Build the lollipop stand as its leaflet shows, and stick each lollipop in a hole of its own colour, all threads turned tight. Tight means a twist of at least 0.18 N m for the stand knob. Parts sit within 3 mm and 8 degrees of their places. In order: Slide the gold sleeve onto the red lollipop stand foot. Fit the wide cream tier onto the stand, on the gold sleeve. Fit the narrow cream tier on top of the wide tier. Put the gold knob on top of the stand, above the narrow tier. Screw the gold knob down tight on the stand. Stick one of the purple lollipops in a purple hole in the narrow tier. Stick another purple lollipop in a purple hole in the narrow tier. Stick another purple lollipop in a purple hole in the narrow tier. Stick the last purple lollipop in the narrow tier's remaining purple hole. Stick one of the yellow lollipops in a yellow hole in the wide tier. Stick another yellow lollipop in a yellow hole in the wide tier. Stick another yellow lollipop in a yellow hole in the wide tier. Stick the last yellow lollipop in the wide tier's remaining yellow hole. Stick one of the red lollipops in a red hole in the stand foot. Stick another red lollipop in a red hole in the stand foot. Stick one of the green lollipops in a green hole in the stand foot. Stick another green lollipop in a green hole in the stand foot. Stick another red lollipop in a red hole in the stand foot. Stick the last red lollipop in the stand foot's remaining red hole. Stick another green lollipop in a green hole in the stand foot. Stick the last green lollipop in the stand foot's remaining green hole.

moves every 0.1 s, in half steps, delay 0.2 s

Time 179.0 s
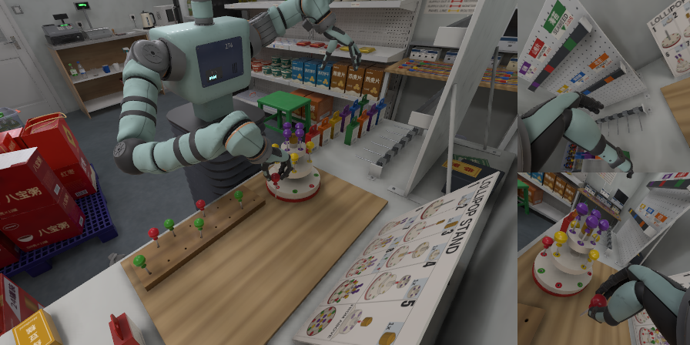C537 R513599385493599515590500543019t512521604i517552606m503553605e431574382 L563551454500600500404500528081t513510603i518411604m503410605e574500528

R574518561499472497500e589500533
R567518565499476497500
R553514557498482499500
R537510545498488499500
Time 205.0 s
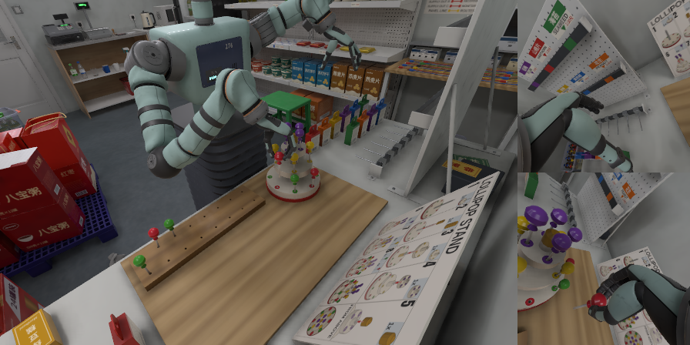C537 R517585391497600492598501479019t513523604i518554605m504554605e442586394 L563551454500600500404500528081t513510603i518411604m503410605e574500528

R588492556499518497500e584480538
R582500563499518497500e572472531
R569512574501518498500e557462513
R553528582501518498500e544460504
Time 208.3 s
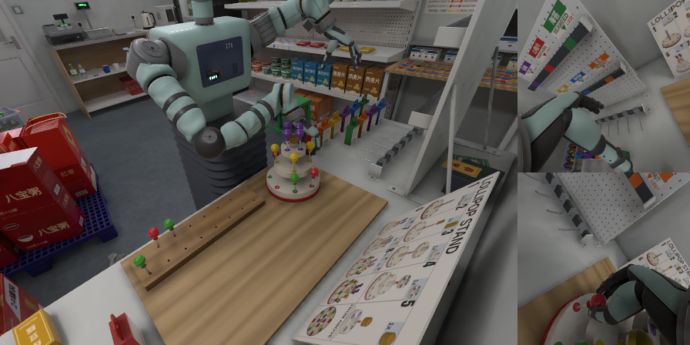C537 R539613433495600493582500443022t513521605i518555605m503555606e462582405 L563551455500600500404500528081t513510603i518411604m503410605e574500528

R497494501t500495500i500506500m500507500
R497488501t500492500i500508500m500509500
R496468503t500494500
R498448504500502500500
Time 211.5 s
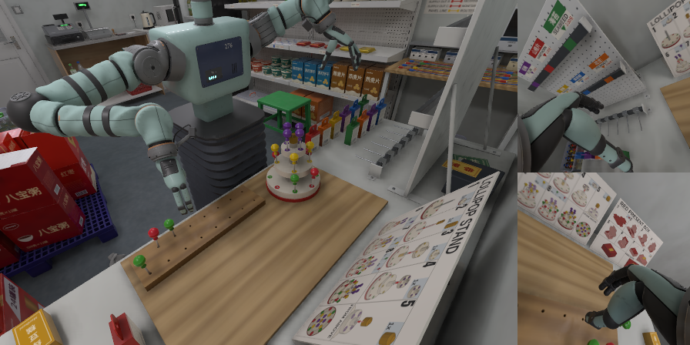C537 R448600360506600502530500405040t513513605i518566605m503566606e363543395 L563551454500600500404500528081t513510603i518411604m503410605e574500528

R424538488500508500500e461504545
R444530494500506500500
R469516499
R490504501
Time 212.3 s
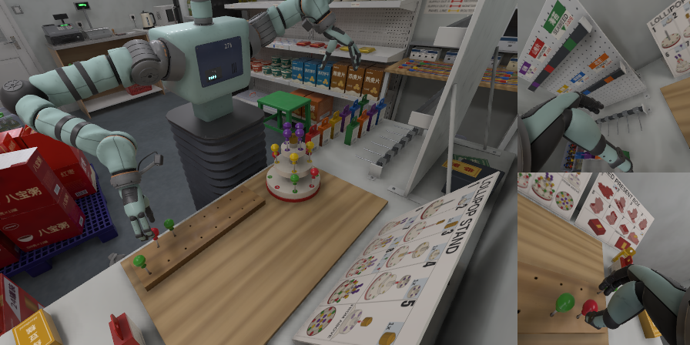C537 R428611356507600502524500403040t513513605i518566605m503566606e354542405 L563551454500600500404500528081t513510603i518411604m503410605e574500528

R497502505500502500500t500506500i500495500m500494499
R496512507499502497500
R497520505m500494500
R497522505t500505500i500496500m500495500
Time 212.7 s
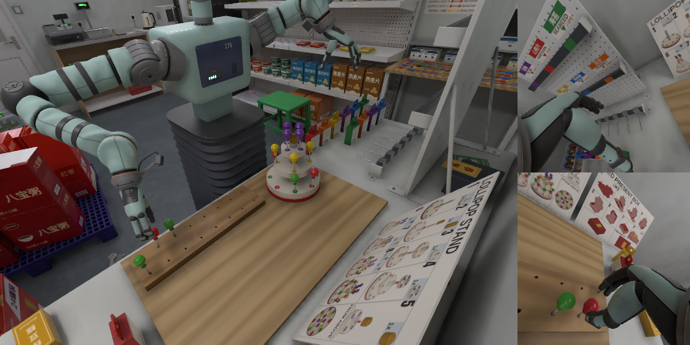C537 R427613356508600501523500403033t513517605i518562605m503562605e354544406 L563551454500600500404500528081t513510603i518411604m503410605e574500528

R499514502t500504500i500496500m500495500
R499506502t500504500i500496500m500495500
Rt500505500i500496500m500495500
Rt500505500i500496500m500495500
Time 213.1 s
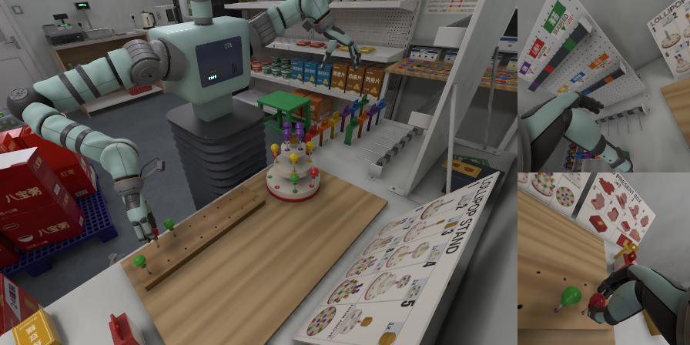C537 R427617356509600501523499403023t513521605i518558605m503556605e354548407 L563551454500600500404500528081t513510603i518411604m503410605e574500528

Rt500500499i500498501m500500499
Rt500505498i500499499m500499499
R497496501500500496500t500509498i499496499m500498499
R491494500502500488500t501513497i499494498m500496499
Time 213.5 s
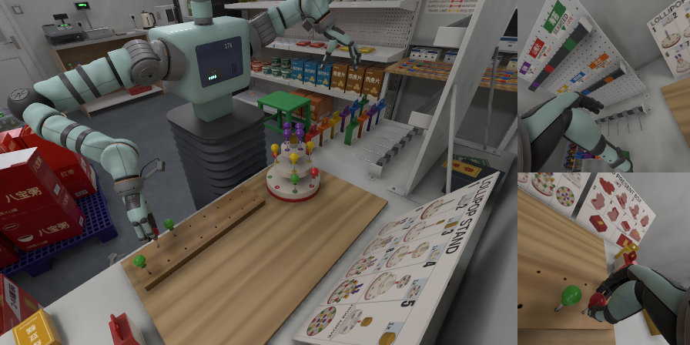C537 R427617356508600501523499403021t513521605i518556606m503555605e354548407 L563551454500600500404500528081t513510603i518411604m503410605e574500528

R489484499504500489500t501511497
R495466502t500507499i500495499
R506454501501500498500
R519450499501498498500
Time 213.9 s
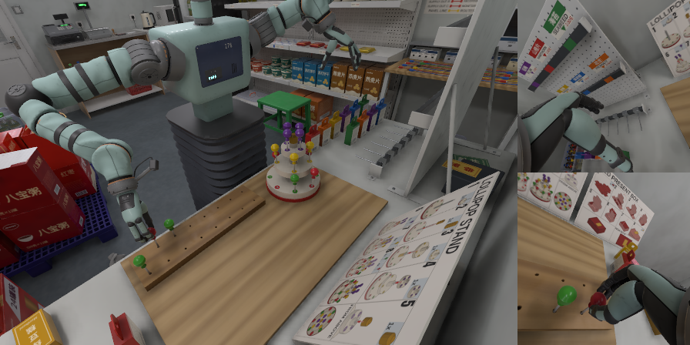C537 R426612356515599504523500403019t513523605i518556605m503555605e352544409 L563551454500600500404500528081t513510603i518411604m503410605e574500528

R540448497500494500500t500508498e519462469
R568448501500490500500e541456447
R587454512500488500500
R593464522498486499500t501509498
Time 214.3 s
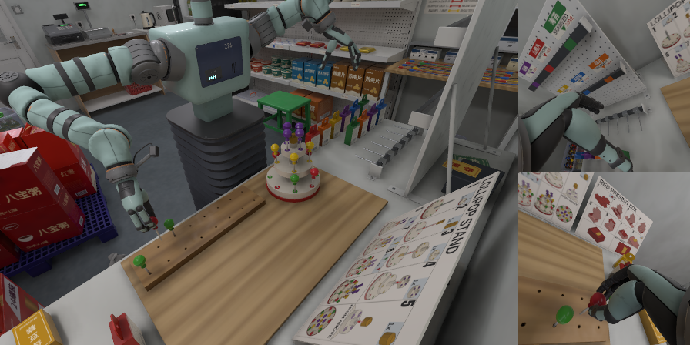C537 R438602356515599505528500404019t513523605i518556605m503554605e356535402 L563551454500600500404500528081t513510603i518411604m503410605e574500527

R592474532498484499500t501511497i500494498e545526452 Le500500500
R590484543501484498500m501496499e543578460
R589492554501482498500
R588498560500482500500
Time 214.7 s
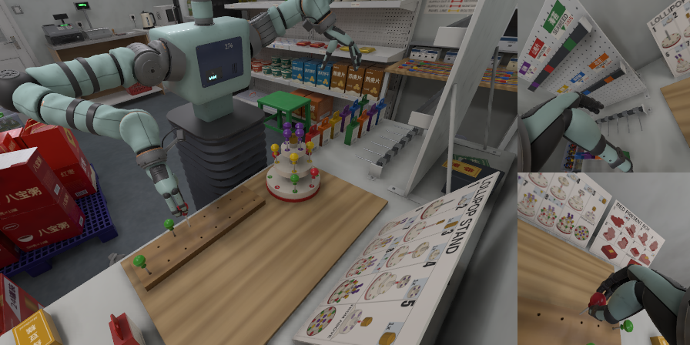C537 R455598362514599506537500407019t513523605i518556605m503555605e367540391 L563551454500600500404500528081t513510603i518411604m503410605e574500528

R587502562500482500500m500495498
R584504563501482498500
R581506568501482498500
R578508570500482500500
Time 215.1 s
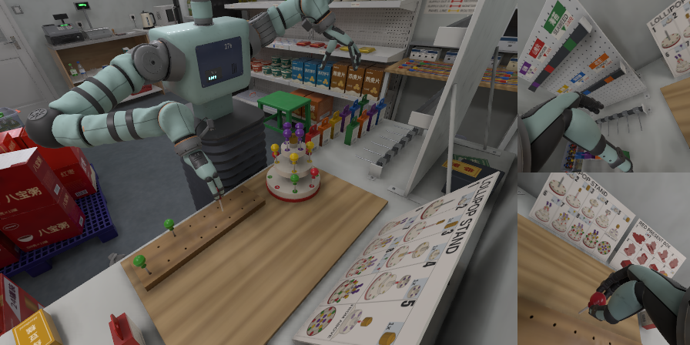C537 R475599375513599508550500413019t513523605i518556605m503555605e383558383 L563551454500600500404500528081t513510603i518411604m503410605e574500528

R576510569500482500500
R573512570501484498500
R573512570501486498500
R576512569501486498500
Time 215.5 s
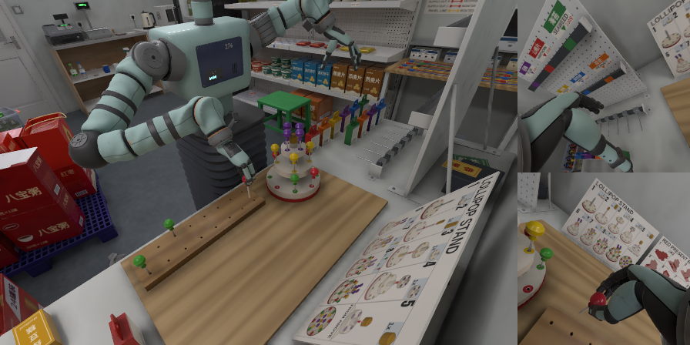C537 R492602390512599510561500421019t513523605i518556605m503554605e402571381 L563551454500600500404500528081t513510603i518411604m503410605e574500528

R568510563501488498500
R553508550498492499500
R533504532
R513500514501498498500t500509498i499495499m500496499
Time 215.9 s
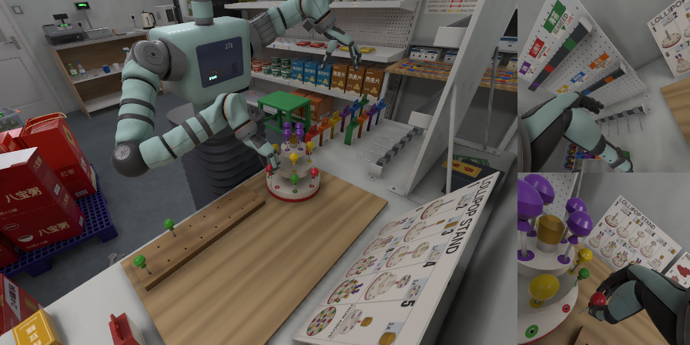C537 R507605403511599510567500426019t513523605i518556605m503554605e421579384 L563551454500600500404500528081t513510603i518411604m503410605e574500528

R501498503t500508498
Rt500507498i499496499m500497499
hold
R499500502
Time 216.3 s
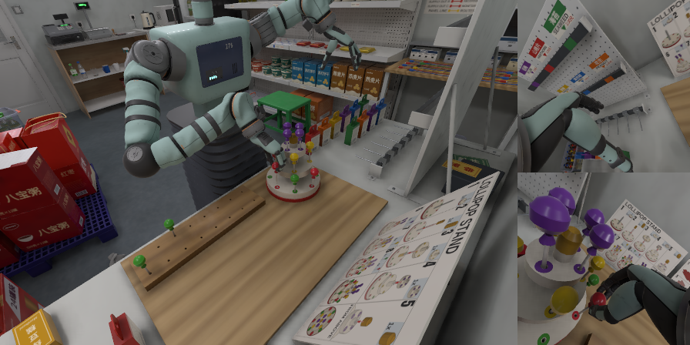C537 R509605405512599511568500427019t513523605i518556605m503555606e423580385 L563551454500600500404500528081t513510603i518411604m503410605e574500528

R501506503499500502500
R500516504
R499524502
R497520501498500499500
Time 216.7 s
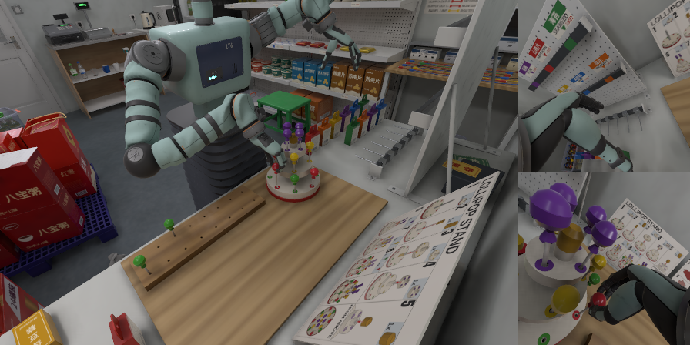C537 R509607405511599510568500427019t513523604i518556605m503554605e423581385 L563551454500600500404500528081t513510603i518411604m503410605e574500528

R497508501
hold
hold
hold
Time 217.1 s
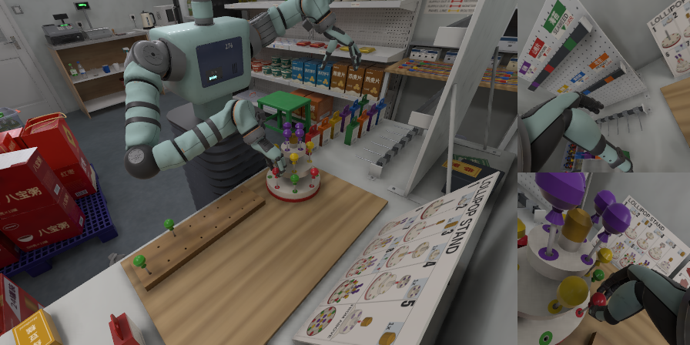C537 R509610405511599510568499427019t513523604i518556605m503554605e422582386 L563551454500600500404500528081t513510603i518411604m503410605e574500528

hold
R499496502
hold
R499498502
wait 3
R499504502t500504499i500498499m500498499
R499510502t500501500i500499500m500499500
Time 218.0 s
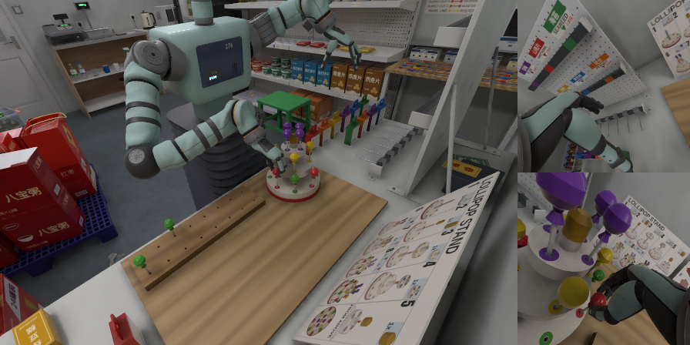C537 R510611405511599510568499427019t513523604i518556605m503554605e422582386 L563551454500600500404500528081t513510603i518411604m503410605e574500528

R497510501t500499500i500501500m500501500
R497506501t500498500i500502500m500502500
R499502502t500498500i500503500m500503500
Rt500497500i500503500m500503500
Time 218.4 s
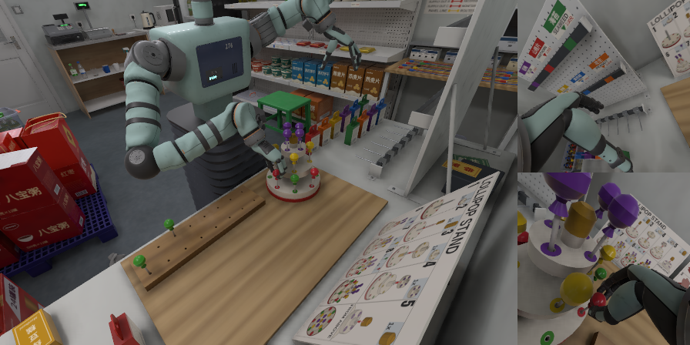C537 R509613405511599510568500427022t513521605i518557605m503555606e421583387 L563551454500600500404500528081t513510603i518411604m503410605e574500528

R497494501t500492500i500508500m500509500
R496490498t500493500i500506500
R493482496
R486474492500496500500
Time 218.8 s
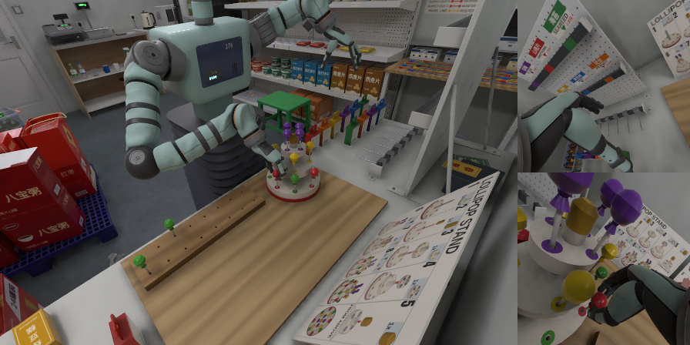C537 R509613405511599510568500427033t513517605i518563605m503561606e421583387 L563551454500600500404500528081t513510603i518411604m503410605e574500528

R465472476503490499500i500501500
R442474461504484497500
R423474453504476497500
R413474450504470497500
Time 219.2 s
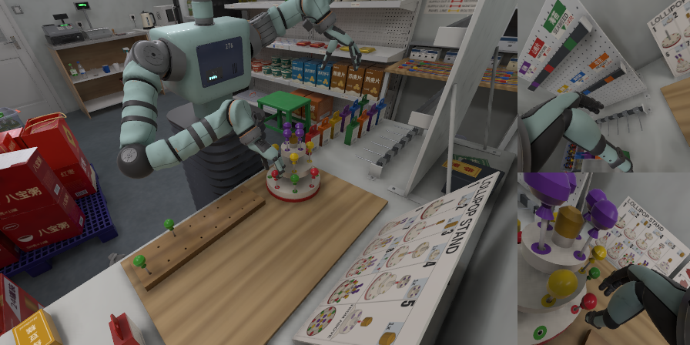C537 R502607400511599512573500432039t513513605i518565605m503565606e411577383 L563551454500600500404500528081t513510603i518411604m503410605e574500528

R409478450504468497500
R408484451505466498500
R411490451507464499500
R412494452507462499500
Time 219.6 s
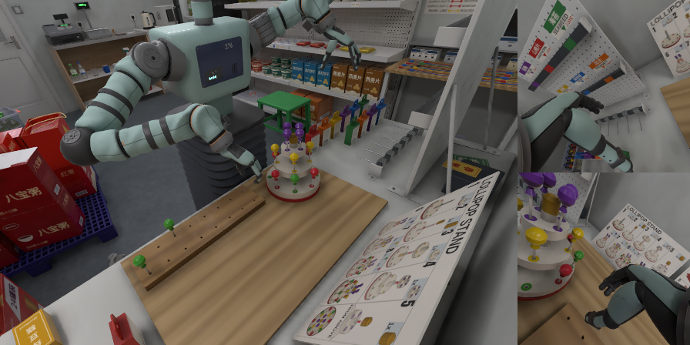C537 R485603390510598516586500449040t513513605i518566605m503565606e384557382 L563551454500600500404500528081t513510603i518411604m503410605e574500528

R412500452505464498500
R412506449505466498500
R412512449506466501500
R411516451506466501500
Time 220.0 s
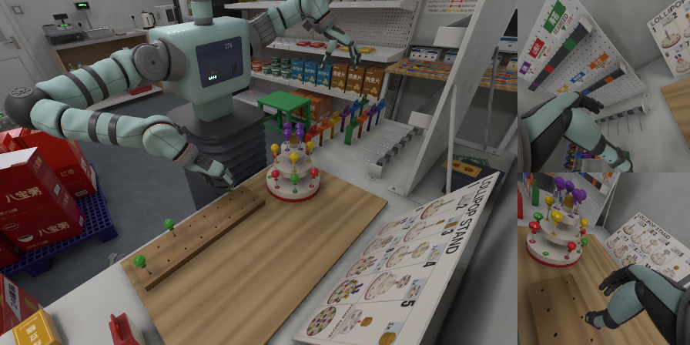C537 R465603380505597523597501475040t513513605i518566605m503565606e371536388 L563551454500600500404500528081t513510603i518411604m503410605e574500528

R408520451505468498500
R412522453505470498500
R426522461504476502500
R444520473503484504500
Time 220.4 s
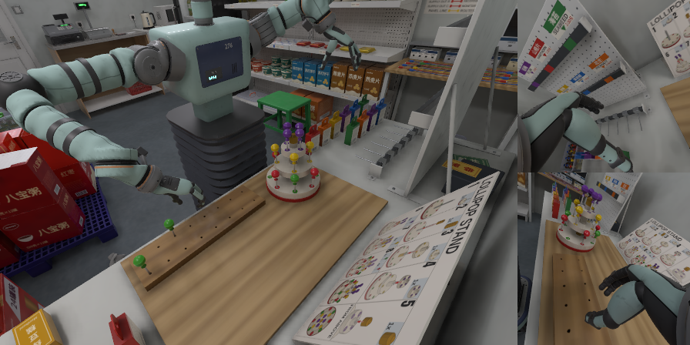C537 R445607368500596527600500499040t513513605i518566605m503565606e367537391 L563551454500600500404500528081t513510603i518411604m503410605e574500528

R470512488
R489502499502498501500
hold
hold
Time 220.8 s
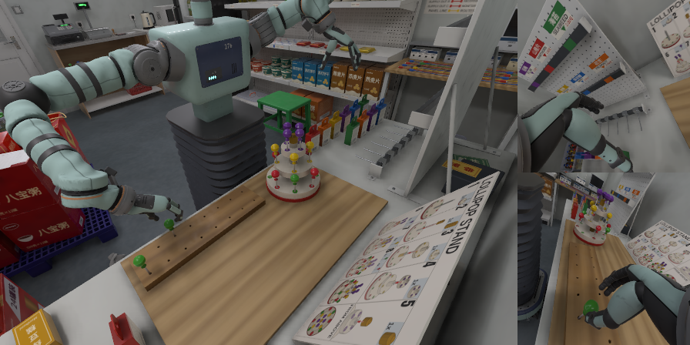C537 R435611363496596529600501509040t513513605i518566605m503565606e366540392 L563551454500600500404500528081t513510603i518411604m503410605e574500528

hold
R501498503
R500504504t500506500i500495500m501494500
R499516506497500501500
R499522506496500500500
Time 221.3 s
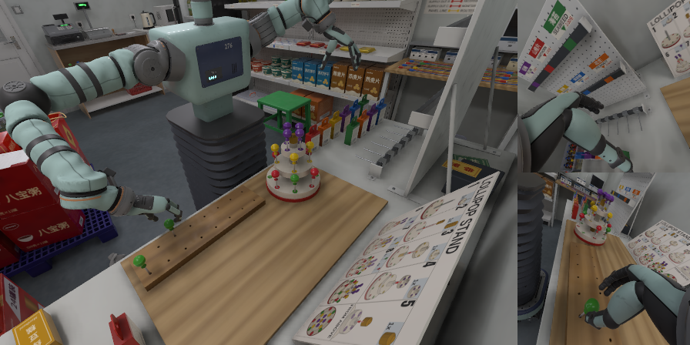C537 R435612363496596529600501509038t513514605i518565605m503564606e366540391 L563551454500600500404500528081t513510603i518411604m503410605e574500528

R500522504t500505500i500495500m500494500
R498516504t500504500m500494500
Rt500504500i500496500m500494500
Rt500505500i500496500m500494500
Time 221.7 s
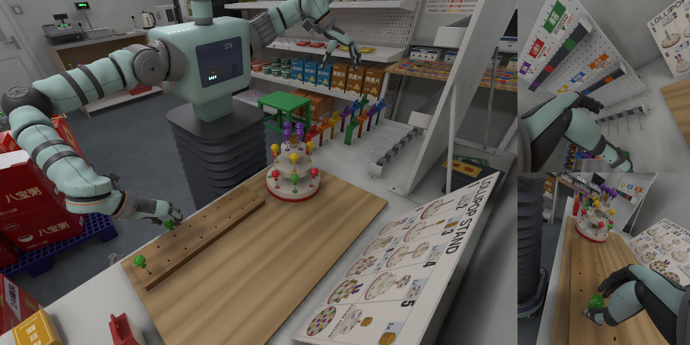C537 R435617363496596527600501510026t513520605i518559605m504558606e366544392 L563551454500600500404500528081t513510603i518411604m503410605e574500528

Rt500500499i500496500m500499499
Ri500495500m500500499
Rt500504499i500499500m500497499
R500496504496500498500t501510498i500498499m500496499
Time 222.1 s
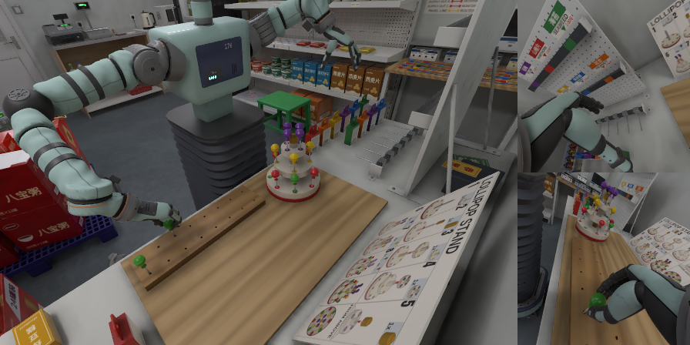C537 R435617363496596527600501510022t513520604i518555605m504555605e366544392 L563551454500600500404500528081t513510603i518411604m503410605e574500528

R498496508492500498500t501512498i500498499m500495499
R497484510489500499500t501510498i500496499
R501464507
R510454508500498500500t500508498
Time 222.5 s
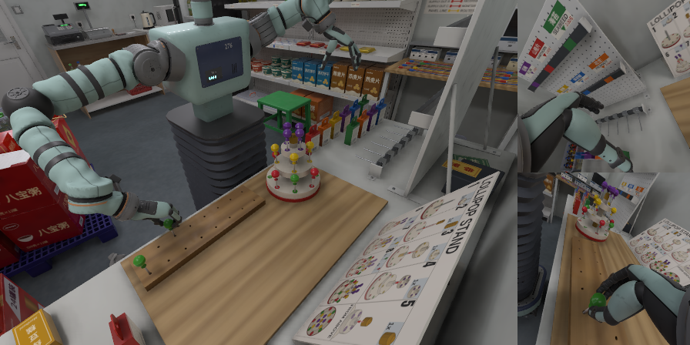C537 R435617364497597524600500509020t513522604i518555605m503554606e365541393 L563551454500600500404500528081t513510603i518411604m503410605e574500528

R522456510500494500500t500509498m500495498
R543458517500490500500
R571454525500484500500
R588452531500480500500
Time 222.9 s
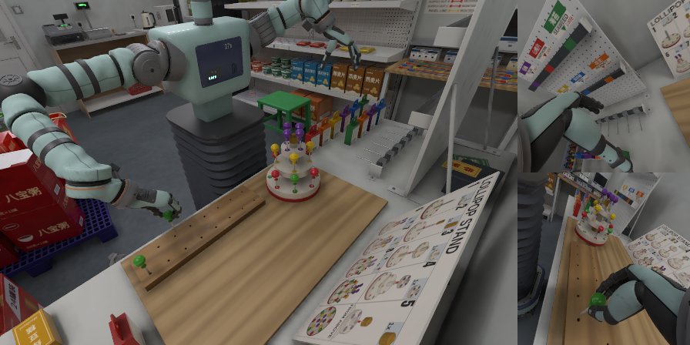C537 R440607366496598522599501514019t513522604i518555605m503554606e366536392 L563551454500600500404500528081t513510603i518411604m503410605e574500528

R594454532500478500500
R596456533501474498500
R598458534501474498500
R598462534500474500500
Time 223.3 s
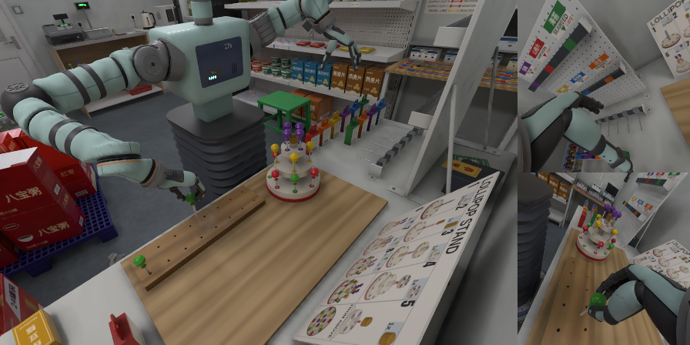C537 R458599372493597521596501528019t513522604i518555605m503554606e377544383 L563551454500600500404500528081t513510603i518411604m503410605e574500528

R598464534500472500500
R600466535501470498500
R601468533501470498500t499510498i499495498m501494498
R601470533499468497500t499511498i499494498
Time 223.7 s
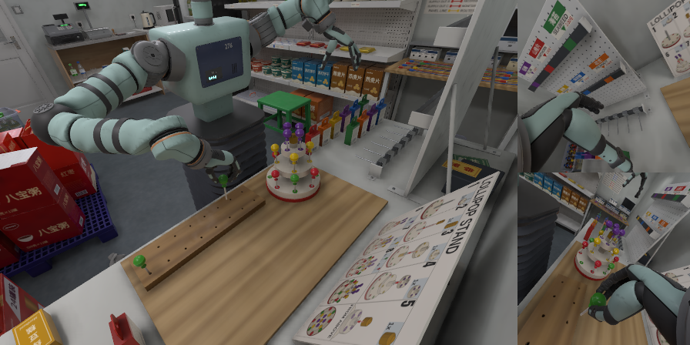C537 R480591378488597520587501549019t513522604i518555605m503554606e399551375 L563551454500600500404500528081t513510603i518411604m503410605e574500528

R601474536499468497500t500511497
R601478537498470499500t500512497
R601482537498470499500
R601486537499470497500
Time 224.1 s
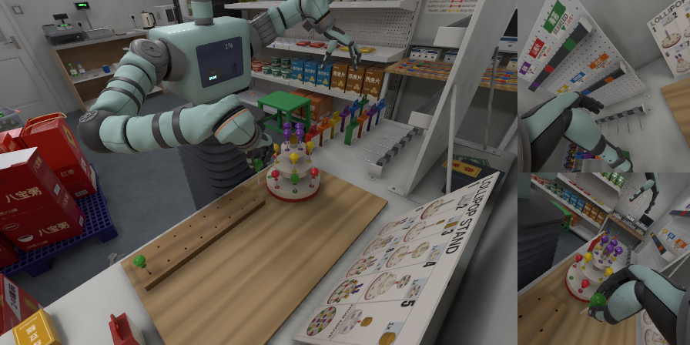C537 R503586385484597517573501569019t513522605i517555605m504554606e427552372 L563551454500600500404500528081t513510603i518411604m503410605e574500528

R600492539499470497500
R598502543498472499500
R596512546498472499500
R586526552499474497500
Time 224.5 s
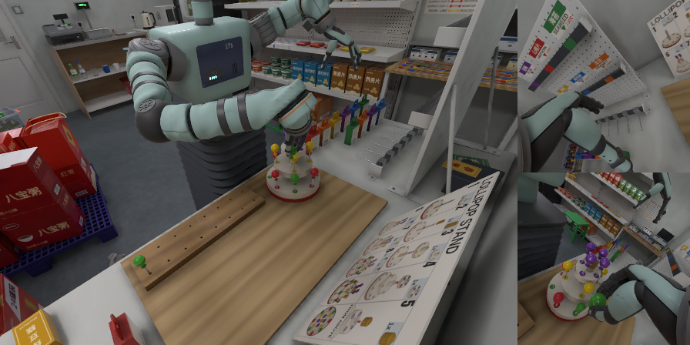C537 R525584394480597512554501584019t513522605i517555605m504554606e456549381 L563551454500600500404500528081t513510603i518411604m503410605e574500528

R572542560499476497500
R551556565499478497500
R524568568499478497500
R502566563499482497500
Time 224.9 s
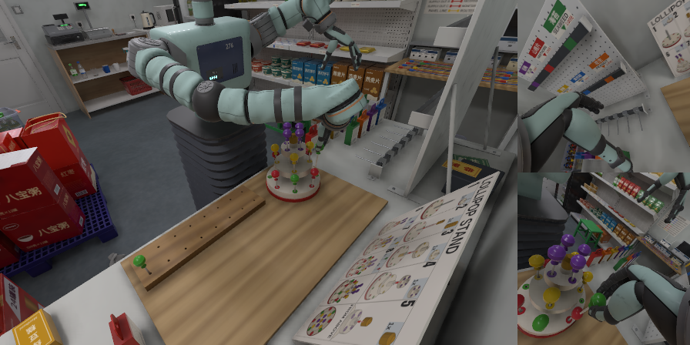C537 R545593408477597508534501594019t513522605i517555605m504554606e479548400 L563551455500600500404500528081t513510603i518411604m503410605e574500528

R488554551499488497500
R484536532501492498500t500510498i500496499
R491514513t500509498
Rt500508498i500497499
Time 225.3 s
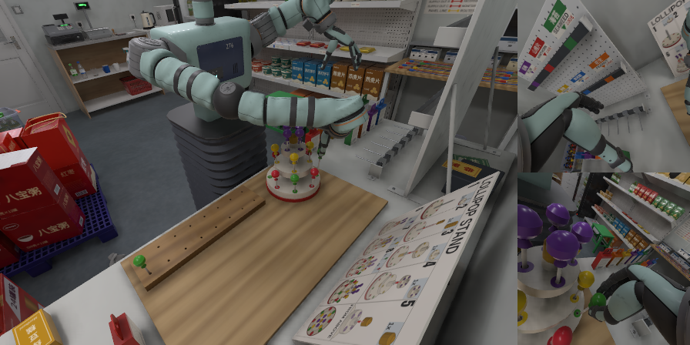C537 R545605418477597505524501597019t513522605i517555605m504554606e481555405 L563551455500600500404500528081t513510603i518411604m503410605e574500528

hold
hold
hold
R494498499
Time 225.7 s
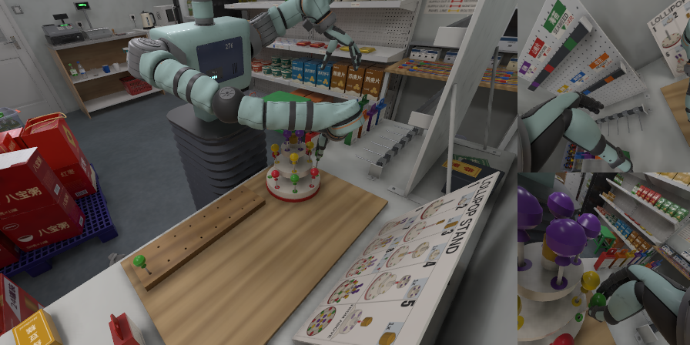C537 R545606419478597505523500597020t513522605i518555605m504554606e481556405 L563551455500600500404500528081t513510603i518411604m503410605e574500528

R492498498
hold
hold
R495496502
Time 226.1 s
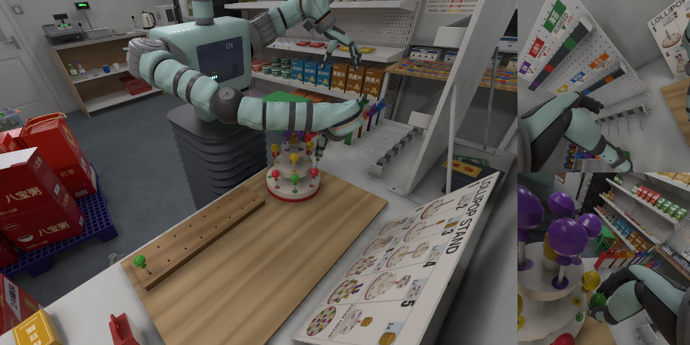C537 R544606419478597505523500597020t513522605i518555605m504554606e480556405 L563551455500600500404500528081t513510603i518411604m503410605e574500528

hold
R496498500498500499500t501510498i500496499
R495500502498500492500
R492502502497500485500m500494497
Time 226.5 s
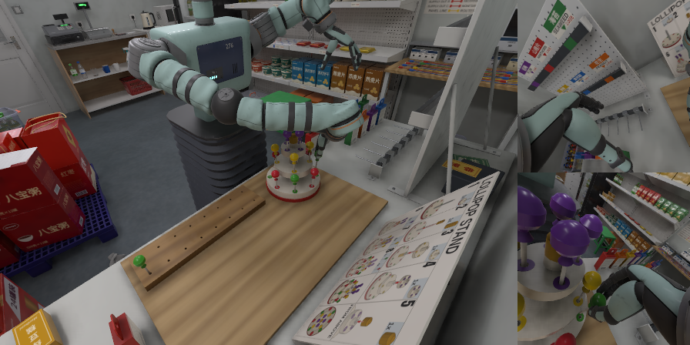C537 R544606419478597505523500597020t513522605i518555605m504554606e480556404 L563551455500600500404500528081t513510603i518411604m503410605e574500528

R493506501498500487500
R494512499500500496500
R497512501
R499510502
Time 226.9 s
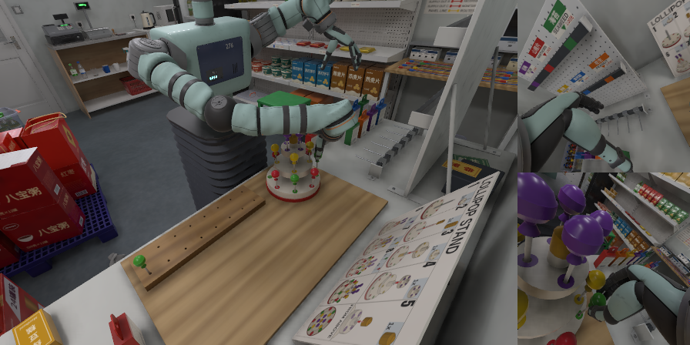C537 R544608419485599503523500597019t514522605i518555605m504553605e476560401 L563551454500600500404500528081t513510603i518411604m503410605e574500528

R497506501
hold
hold
hold
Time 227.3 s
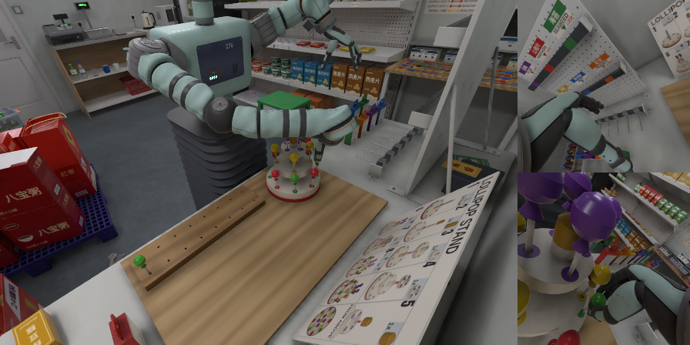C537 R544611419485599504523500597019t514522605i518555605m504553605e476561402 L563551455500600500404500528081t513510603i518411604m503410605e574500528

R497504501t500505499i500498500m500497499
R497510501t500501500i500499500m500499500
R497508501t500499500i500501500m500501500
R497506501t500498500i500502500m500502500
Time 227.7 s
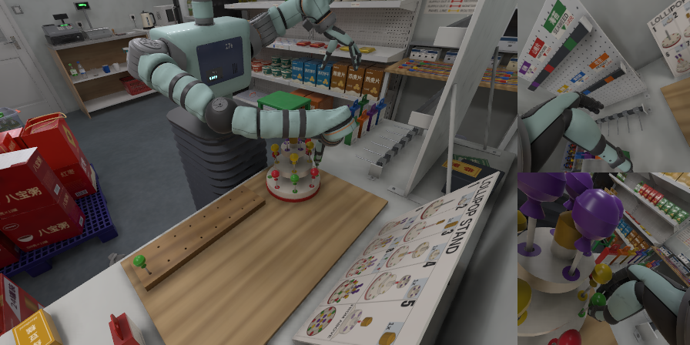C537 R544612419485599504523500597020t514521605i518555605m504554605e476561402 L563551455500600500404500528081t513510603i518411604m503410605e574500528

Rt500498500i500503500m500502500
Rt500497500i500503500m500503500
R496494500t500493500i500509500m500510500
R496488498i500507500
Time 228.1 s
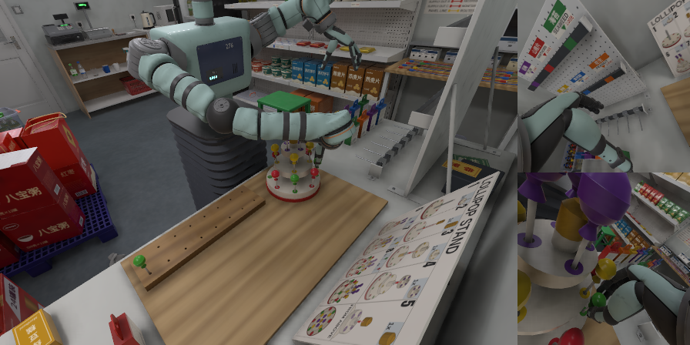C537 R544613419485599504523500597024t514519605i518557605m504556605e476561403 L563551455500600500404500528081t513510603i518411604m503410605e574500528

R499474497t499495500
R502458492501502498500i500502500
R504444468499506497500
R499438440499510497500
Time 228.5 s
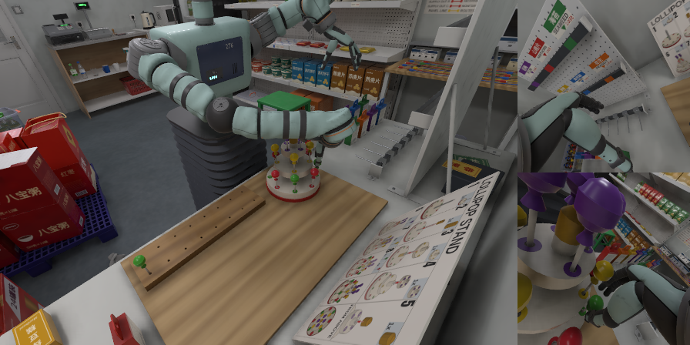C537 R544609418485599504524500597039t513513605i518565605m503565605e476559401 L563551455500600500404500528081t513510603i518411604m503410605e574500528

R481444423500512496500e478466461
R461454417499512493500e456478444
R443462418499512493500t500501500
R431470423498514495500
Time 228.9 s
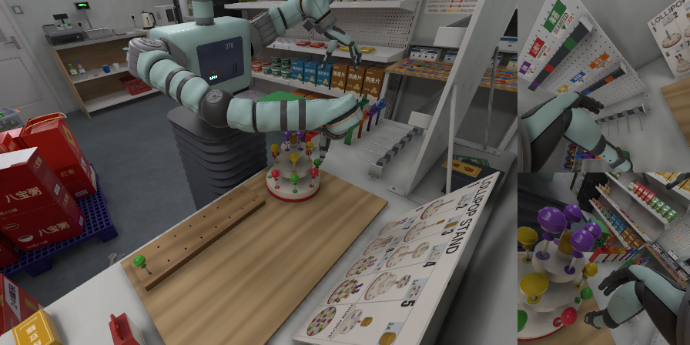C537 R542597402490599504532499595040t513512605i518565605m503565605e470553392 L563551455500600500404500528081t513510603i518411604m503410605e574500528

R421478429500516496500
R414482436500516496500
R411486442499516493500
R407492444499516493500
